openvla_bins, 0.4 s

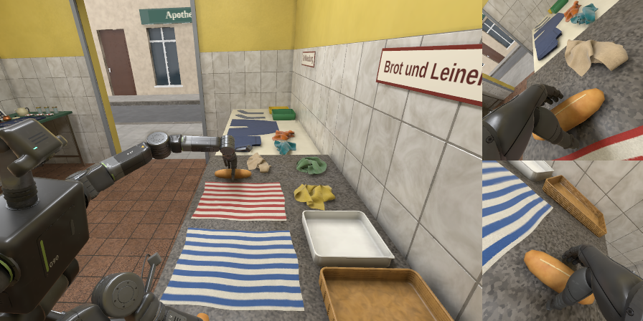R -105 407 501, 3 91 42, 100 1 -9, 90, tips 15 -6 124, 21 99 125, 4 100 125, -12 100 122, -28 100 105. L -40 62 1264, 3 91 41, -3 41 -91, 90, tips 15 5 125, 21 -99 125, 4 -99 125, -12 -100 122, -28 -100 105. Base. Camera 604, -3 -91 -41

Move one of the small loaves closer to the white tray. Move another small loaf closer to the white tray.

128 128 128 128 128 128 237 128 128 128 128 128 128 128 128 128 128 128 128 128 128 128 127 127 127 128 128 128 239 128 128 128 128 128 128 128 128 128 128 128 128 128 128 128 128 128 128
